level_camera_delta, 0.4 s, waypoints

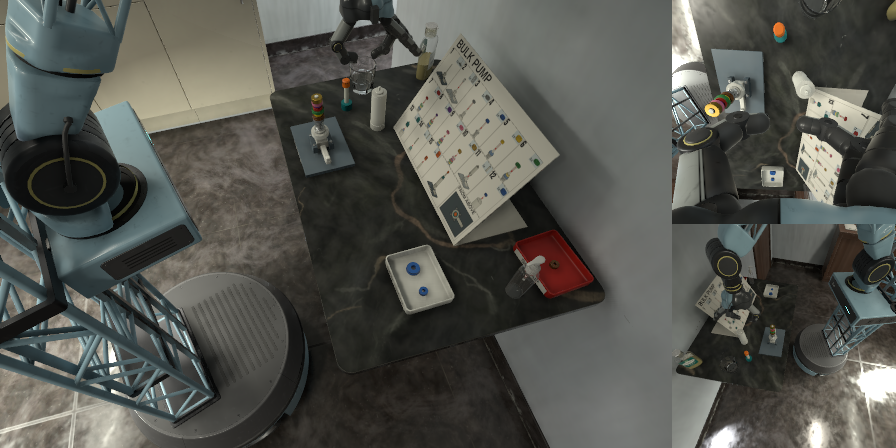R 46 568 859, 0 100 0, 96 0 28, 32, tips 0 -30 157, 30 124 157, 0 26 159, -30 123 158. Camera 1551, -3 83 55, 100 4 0

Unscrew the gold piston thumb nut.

R472506486500574500501t500500501i500501500m500501501r500501499
